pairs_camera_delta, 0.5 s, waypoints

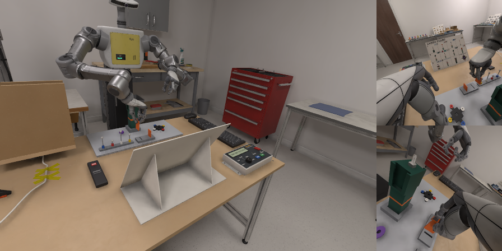R -279 -26 1017, -11 90 43, 76 -20 62, 0, tips 17 42 134, 26 57 135, 7 57 135, -11 45 63. L -140 -208 1174, -42 90 15, -60 -39 70, 22, tips 15 -24 122, 17 -78 123, 7 -47 80, -11 -44 71. Base. Camera 557, 10 -90 -42

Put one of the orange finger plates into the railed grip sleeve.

R: position x=-58 y=-101 z=-5 rotation rx=+5.4 ry=-1.6 rz=+3.5 thumb thumb_x=+1 thumb_y=+15 thumb_z=-6 index index_x=-3 index_y=-8 index_z=-4 middle middle_x=-1 middle_y=-7 middle_z=-4 ring ring_x=+0 ring_y=+2 ring_z=-3 | L: position x=+0 y=+0 z=+0 rotation rx=+0.0 ry=+0.0 rz=-0.1 grip=-1 thumb thumb_x=+0 thumb_y=+0 thumb_z=+0 index index_x=+0 index_y=+0 index_z=+0 middle middle_x=+0 middle_y=+0 middle_z=+0 ring ring_x=+0 ring_y=+0 ring_z=+0 | base forward=+0 left=+0 turn_left=+0.0
